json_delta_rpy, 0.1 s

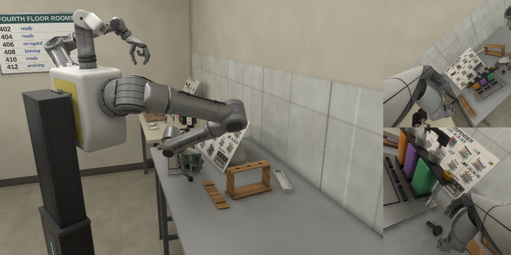R 485 -52 906, 0 0 -100, 99 -13 0, 60, tips 12 13 134, 25 88 135, 7 89 135, -11 43 71. L 532 418 1406, 0 0 -100, -82 57 0, 33, tips 14 -26 134, 25 -75 136, 7 -75 135, -11 -44 71. Base. Camera -400 -1092 1550, 62 72 -30, 75 -66 -3

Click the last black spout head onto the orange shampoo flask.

{"right": {"position": {"x": -0.2, "y": 0.8, "z": -8.3}, "grip": 0.49, "thumb": {"thumb_x": 0.5, "thumb_y": 1.5, "thumb_z": 0.0}, "index": {"index_x": 0.0, "index_y": -1.5, "index_z": 0.0}, "middle": {"middle_x": 0.0, "middle_y": -2.0, "middle_z": 0.0}}}
